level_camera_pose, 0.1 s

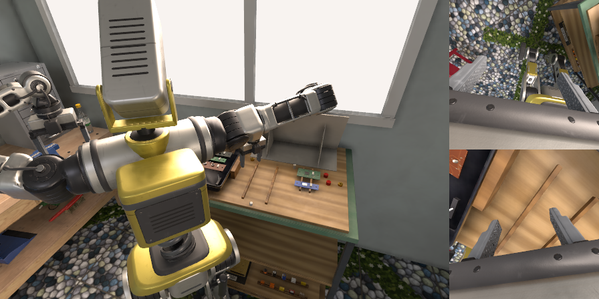R 83 665 885, -4 100 8, 89 0 45, 76. L -510 398 634, 0 100 0, 91 0 41, 110. Base. Camera 768, -3 56 83, 100 5 0
R521666471496600508589500545076 L372600408500600500591500541110 B500500500

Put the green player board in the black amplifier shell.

R535667470493599509581500558076 L372599408500600500591500541110
